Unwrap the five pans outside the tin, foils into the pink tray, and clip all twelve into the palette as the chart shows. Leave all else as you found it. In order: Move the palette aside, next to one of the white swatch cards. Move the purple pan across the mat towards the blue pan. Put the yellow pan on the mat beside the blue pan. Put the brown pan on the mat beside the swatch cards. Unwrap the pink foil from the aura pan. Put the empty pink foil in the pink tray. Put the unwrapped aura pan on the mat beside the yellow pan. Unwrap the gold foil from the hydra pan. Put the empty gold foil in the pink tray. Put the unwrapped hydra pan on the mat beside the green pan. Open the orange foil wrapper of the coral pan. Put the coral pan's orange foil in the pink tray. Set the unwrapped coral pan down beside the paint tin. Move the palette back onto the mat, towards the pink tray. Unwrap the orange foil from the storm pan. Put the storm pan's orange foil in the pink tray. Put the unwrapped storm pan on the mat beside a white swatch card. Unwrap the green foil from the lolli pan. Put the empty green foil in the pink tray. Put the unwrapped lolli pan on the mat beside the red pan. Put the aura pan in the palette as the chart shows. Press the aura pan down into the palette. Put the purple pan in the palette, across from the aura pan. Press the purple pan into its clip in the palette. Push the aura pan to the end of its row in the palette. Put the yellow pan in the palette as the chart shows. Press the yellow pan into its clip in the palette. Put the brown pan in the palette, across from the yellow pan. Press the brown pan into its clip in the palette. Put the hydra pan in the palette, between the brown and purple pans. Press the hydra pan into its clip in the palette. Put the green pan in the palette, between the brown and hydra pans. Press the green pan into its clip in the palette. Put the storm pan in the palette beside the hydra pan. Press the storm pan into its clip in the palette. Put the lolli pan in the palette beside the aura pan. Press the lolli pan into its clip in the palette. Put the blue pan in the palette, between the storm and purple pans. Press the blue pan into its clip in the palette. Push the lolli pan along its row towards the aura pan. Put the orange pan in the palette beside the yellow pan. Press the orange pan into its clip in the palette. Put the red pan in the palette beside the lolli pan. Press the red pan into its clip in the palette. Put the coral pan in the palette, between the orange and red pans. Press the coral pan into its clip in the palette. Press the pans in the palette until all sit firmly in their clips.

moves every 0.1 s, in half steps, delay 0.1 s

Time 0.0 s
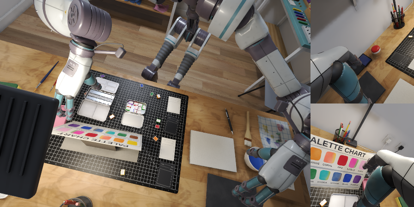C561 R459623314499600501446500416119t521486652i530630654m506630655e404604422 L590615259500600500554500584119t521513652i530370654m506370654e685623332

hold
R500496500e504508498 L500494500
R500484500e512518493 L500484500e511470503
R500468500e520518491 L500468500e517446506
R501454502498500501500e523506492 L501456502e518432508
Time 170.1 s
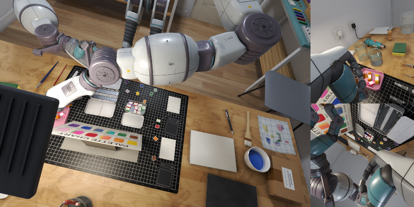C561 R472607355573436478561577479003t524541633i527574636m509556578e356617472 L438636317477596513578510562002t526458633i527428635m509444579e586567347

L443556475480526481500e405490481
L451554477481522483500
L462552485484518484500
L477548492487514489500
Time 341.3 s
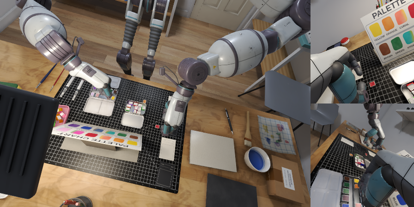C561 R471652339519598491587480455000t530554600i526560654m508554593e373627444 L533649308489599499510503599010t524463633i526421635m509445592e644562383

hold
R501504497 L494516501500498500500
R500510496501502502500 L488532502500496500500
R501514497 L485548502
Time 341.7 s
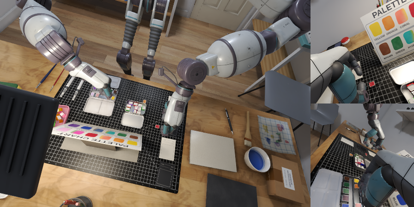C561 R471653339518598491587480455000t530554600i526560654m508554593e374627443 L533651308489599498508503600010t524463633i526421635m509445592e643563382

R499512498 L486550499498496501500
R501508502 L491546500e484518488
R501508502 L496532500
R500510504
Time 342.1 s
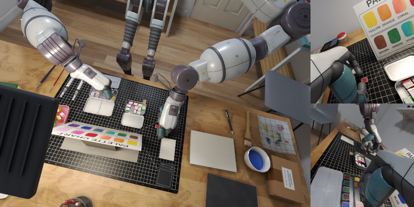C561 R471655339518598492587480455000t530554600i526560654m508554593e374628444 L530660308489599497506503600010t524463633i526421635m509445592e640568380

R500512504 L500506500
R500514504
R499516503
hold
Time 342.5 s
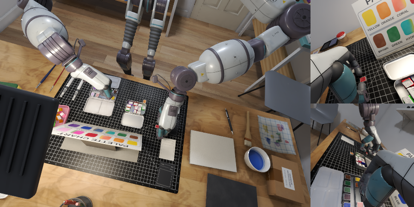C561 R471655339518598491587480455000t530554600i526560654m508554593e374628444 L530661308489599497506504600010t524463633i526421635m509445592e639569379

hold
hold
hold
hold
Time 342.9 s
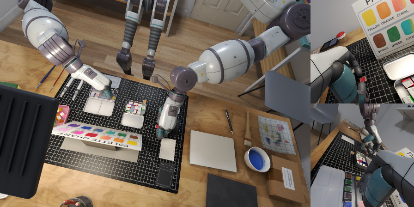C561 R471656340518598491587480455000t530554600i526559654m508554593e374628445 L530661308489599497506504600010t524463633i526421635m509445592e639569379

Lt500497500i500503500
Lt500495500i500505500
Li500505500
Ri500501500 Lt500497500i501505500
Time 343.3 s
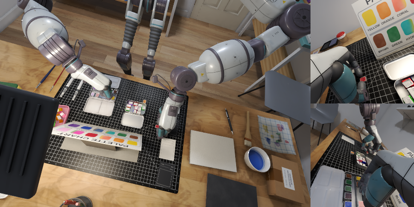C561 R471656340518598491587480455000t530554600i526559654m508554593e374628444 L530661308489599497506504600005t524460633i526424635m509445592e639569379

Lt500498500i501505500
Lt500498500i501505500
Ri500502501 Lt500497500i500505500
Lt500500499i500501499
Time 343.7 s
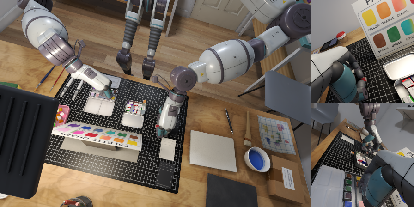C561 R471656340518598491587480455000t530554600i526559653m508554593e374628444 L530661308489599497506504600000t524458634i527429636m509445592e639569379

Lt500498498i500503498m500500499
Lt501496498i501504497m500501496
R501500502i499501500 L499494498499502498500
R501482502 L499476498501508497500t501495498m500500496
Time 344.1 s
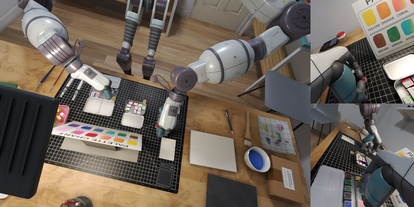C561 R471656340518598491587480455000t530554600i526560654m508554593e374628444 L530661308489599497506504600000t524458633i527429636m509446590e639569379

R490466503 L494460501500514496500m500500496
R464456509498498501500 L485454506497522495500m500500496
R436460517498496501500 L469464515494528494500m500500496
R417464523500494500500 L454482523492532493500
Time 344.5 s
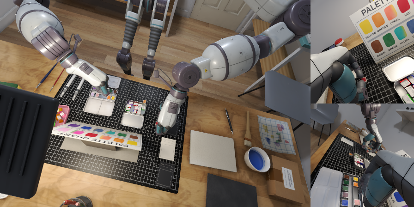C561 R466649341517598491587480455000t530554600i526560654m508554593e371626445 L528654308492600497518505598000t524458633i527429635m509446585e640565380

R407470526502494499500 L442496527491534491500m500500496e479498479
R404472525502494499500 L439502529489534492500e476498477
R410474522 L439500527489534492500m500500497
R422478520502496499500 L441502530490536494500m500499498
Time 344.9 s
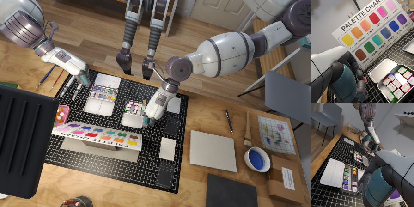C561 R447643346518598492589480459000t530554600i526560654m508554593e360618453 L517652314496599490541510590000t524458633i527429635m509446581e637565376

R439484518502496499500 L440500528492536493500
R456488511500496500500 L440500528492536493500
R472494507 L440502528490536494500e472496474
R486498503 L442502527490536494500e469494473
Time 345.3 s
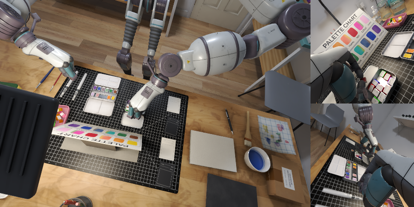C561 R436640349519598492590480461000t530554600i526560654m508554593e354612460 L505652319499599484564513576001t524458633i527429635m509445579e632566372

R496500502 L442500527490534494500e467494473
L442500527490534494500
L443500529490536494500
L441502530491536491500
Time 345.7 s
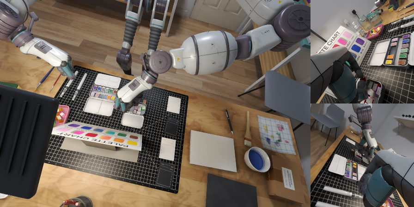C561 R435640349519598492590480461000t530554600i526560654m508554593e354611461 L493652325498597477581515556001t524458633i527429635m509445579e625564366

L440500528491536491500e454482466
L440500528490536494500e452480467
L442500527490534494500
L443502529492534493500
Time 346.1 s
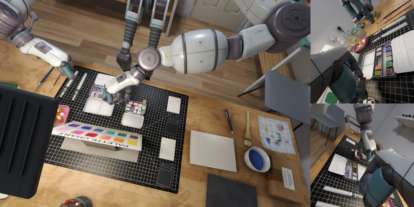C561 R435640349518598492590480461000t530554600i526560654m508554593e354611461 L480653331497595470594513533001t524458633i527429635m509445579e616562360

L442500527492536493500
L442500527492536493500
L447500527492532493500
L454500523493526495500e447470474
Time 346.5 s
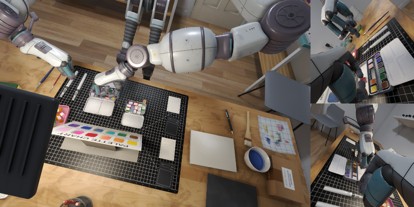C561 R435640349518598492590480461000t530554600i526560654m508554593e354611461 L469653336494593465599510507001t524458633i527429635m509445579e605558353

L464500518494522497500
L475498512496516497500
L486500508498510496500
L493498504
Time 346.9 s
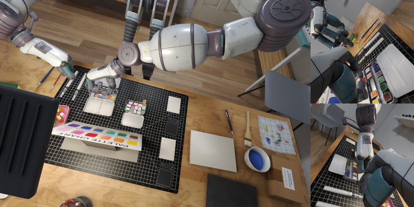C561 R435640349519598492590480461000t530554600i526560654m508554593e354611461 L462653340491592462600507493001t524458633i527429635m509445579e596553349

L498500501500502500500
hold
hold
L500514500
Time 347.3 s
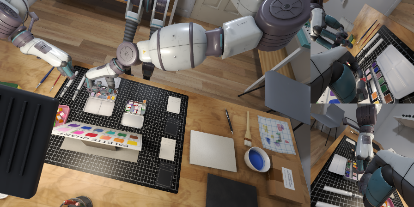C561 R435640349519598492590480461000t530554600i526560654m508554593e354611461 L461653340491592462599507492001t524458633i527429635m509445579e594552348

L501528502
L503532501
L503524501501500502500
hold
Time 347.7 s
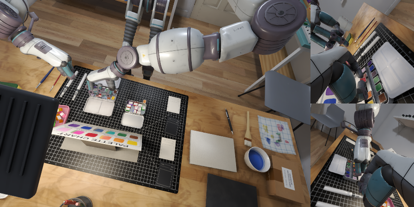C561 R435640349519598492590480461000t530554600i526560654m508554593e354611461 L461658340491592462599506492001t524458633i527429635m509445579e594555349

L500504500
hold
hold
Lt500496499i500503499
Lt500499500i500501500
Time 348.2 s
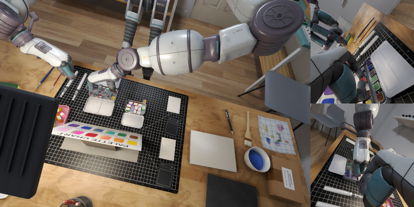C561 R435640349519598492590480461000t530554600i526560654m508554593e354611461 L461659340490592462599507492001t524458633i527429635m509445579e595557349

Lt500501500i500499500
hold
Lt500502500i500498500
Lt500504500i499495500m500501505
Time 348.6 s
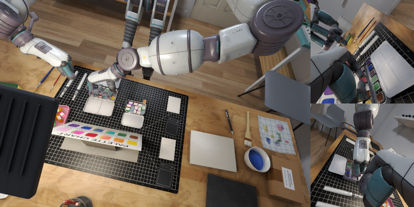C561 R435640349519598492590480461000t530554600i526560654m508554593e354611461 L462659340490592462599507492002t524459633i527429636m509445579e595557349

Lt500506500i499492500m500500507
Lt500503500m500500507
Lm500500507
Lm500501506
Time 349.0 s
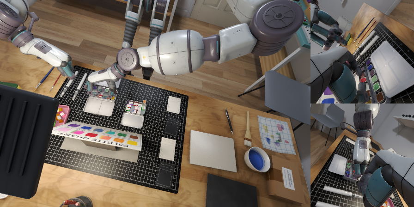C561 R435640349519598492590480461000t530554600i526560654m508554593e354611461 L462659340490592462599507492010t524463633i526421636m509445587e595557349

L500498500m500500505
L501482502502500499500
R502500499 L507466501504500498500
R515506494 L532464496506502499500
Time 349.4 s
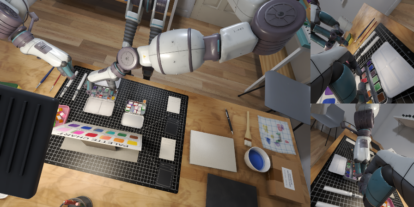C561 R435640349519598492590480461000t530554600i526560654m508554593e354611461 L462656340490592463599507492010t524463634i526420636m509445592e595556349

R531512490500502500500 L562474496511502499500e534428511
R550520484500504500500 L587484493514504497500e546414518
R562524480500506500500 L601486492516504496500e542402522
R573530478501506502500 L607490491517504498500e534390525
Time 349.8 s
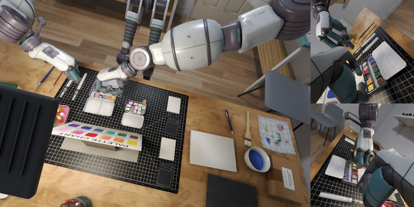C561 R442643347519598492589480459000t530554600i526560654m508554593e356614458 L475652340491595470599506490010t524463634i526420636m509445592e602543351

R573528476500508500500 L600490491517502498500
R555524483 L574496493513502495500
R526512490 L541494496
R510508497 L524498498505500497500e488460502
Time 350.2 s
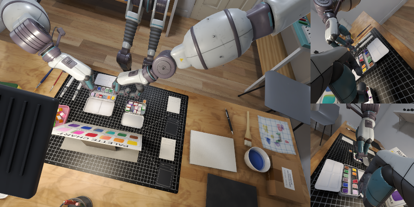C561 R455648343518598492587480456000t530554600i526560654m508554593e364621451 L493650339492597478599506488010t524463634i526420636m509445592e607523356

R511506499 L522500499505500497500e497476504
R512506498 L522498495e506482506
R512510498 L524502498504500498500e511494508
R511506494 L523498496504500498500e520504512
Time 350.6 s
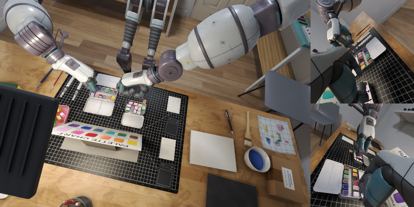C561 R457649342518598492587480456000t530554600i526560654m508554593e365621450 L498650338493598481599505488010t524463634i526420636m509445592e607518357

R511504494500502500500 L521498497504500498500
R511506496 L524498498504500498500
R517514498 L539500501506502499500e590574539
R519514494e504510495 L555494497509502500500e613596559
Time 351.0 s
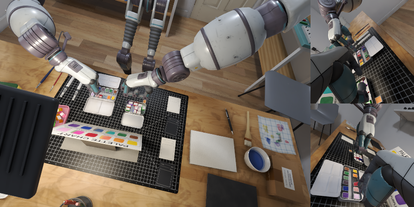C561 R459651341518598492587480455000t530554600i526560654m508554593e367623449 L502650338494598484599504488010t524463634i526420636m509445592e613521359

R516510496 L558496498509502500500e598586558
L544496496506502499500e565560544
L521500500
L506500499
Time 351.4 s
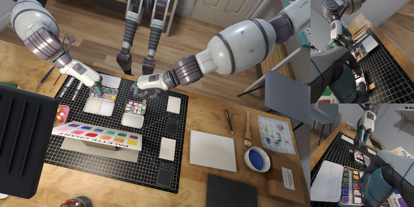C561 R462652341518598492587480455000t530554600i526560654m508554593e368624448 L513648338494599489599504487010t524463634i526420636m509445592e632537370

hold
hold
hold
hold
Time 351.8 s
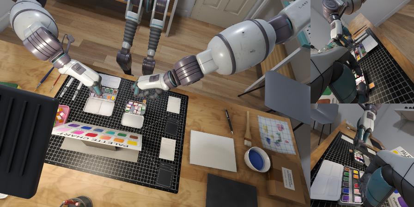C561 R461652341518598492587480455000t530554600i526560654m508554593e368624448 L513649338495599489599504487010t524463634i526420636m509445592e633538371

hold
hold
hold
hold
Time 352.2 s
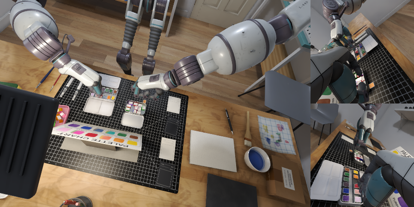C561 R461652341518598492587480455000t530554600i526560654m508554593e368624448 L513648338495599489599504487010t524463634i526420636m509445592e633538371

hold
hold
hold
hold
hold
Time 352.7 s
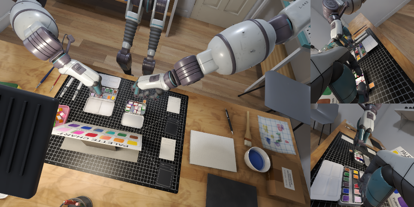C561 R461652341518598492587480455000t530554600i526560654m508554593e368624448 L513648338495599489599504487010t524463634i526420636m509445592e633538371

hold
hold
hold
hold
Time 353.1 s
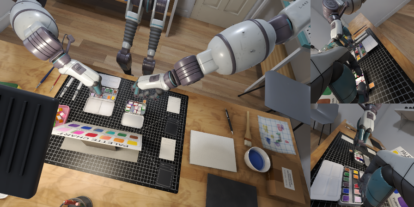C561 R461652341518598492587480455000t530554600i526560654m508554593e368624448 L513648338495599489599504487010t524463634i526420636m509445592e633538371

hold
hold
hold
hold
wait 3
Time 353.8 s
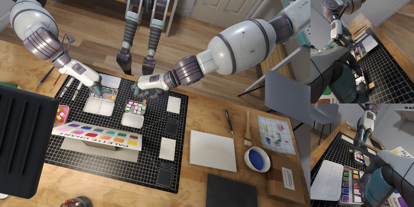C561 R461652341518598492587480455000t530554600i526560654m508554593e368624448 L513648338495599489599504487010t524463634i526420636m509445592e633538371

hold
hold
hold
hold
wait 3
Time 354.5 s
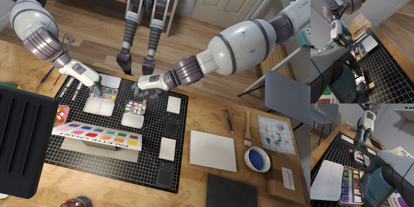C561 R461652341518598492587480455000t530554600i526560654m508554593e368624448 L513648338495599489599504487010t524463634i526420636m509445592e633538371

hold
hold
hold
hold
hold
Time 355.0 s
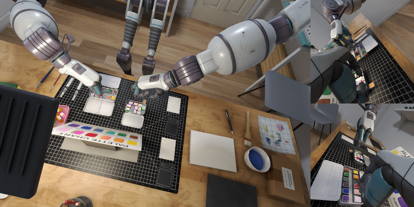C561 R461652341518598492587480455000t530554600i526560654m508554593e368624448 L513648338495599489599504487010t524463634i526420636m509445592e633538371

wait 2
R501506497 L500516500e503518501
R501512497 L501534502502498499500e503540501
R501516497 L503552501e503552501
R500512500 L502554499e500550500
